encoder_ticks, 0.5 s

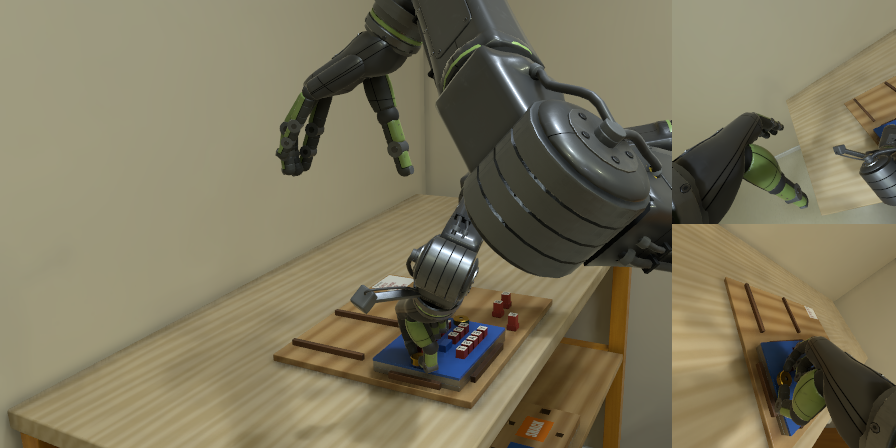R joints 84 -11 -102 77 64 -115 139, 441 45 36, -2 -14 -99, 59 -80 10, 9, tips 13 30 106, 18 64 109, 7 43 64, -10 41 58, -21 40 52. L joints 116 57 -73 109 -93 100 -130, 442 255 369, 0 0 -100, -100 0 0, 96, tips 15 12 123, 21 -106 124, 4 -106 125, -13 -107 122, -28 -104 102. Torso joints 421. Base. Camera 147 936 515, 40 -87 -27, -91 -41 -5
3005,1925,886,2929,2778,739,3625,9,13,30,106,18,64,109,7,43,64,-10,41,58,-21,40,52,3369,2700,1222,3284,990,3182,570,96,15,12,123,21,-106,124,4,-106,125,-13,-107,122,-28,-104,102,421,0,0,2048

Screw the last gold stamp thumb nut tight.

2991,2031,913,3111,2631,836,3361,17,14,23,107,17,69,109,7,43,67,-9,40,59,-21,40,53,3371,2700,1223,3285,991,3185,572,96,15,12,123,21,-106,124,4,-106,125,-13,-107,122,-28,-104,102,420,0,0,2048
